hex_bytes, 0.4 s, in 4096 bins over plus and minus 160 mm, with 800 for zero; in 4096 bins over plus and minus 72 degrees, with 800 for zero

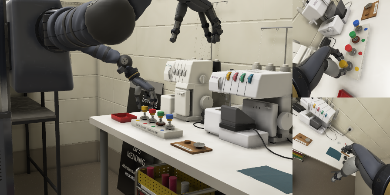R 124 -4 1038, 0 100 0, 91 0 42, 96, tips 15 -12 123, 21 106 124, 4 106 125, -13 107 122, -28 104 102. L -4 301 1729, -1 100 0, -96 -1 29, 33, tips 15 -23 124, 24 -71 126, 6 -71 126, -10 -41 66, -21 -39 60. Base. Camera 1134, 0 15 99, 100 -1 0

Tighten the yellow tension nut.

800800800800800800000800800800800800800800800800800800800800800800806802803801804584A7A800800800800800800800800800800800800800800800800800800
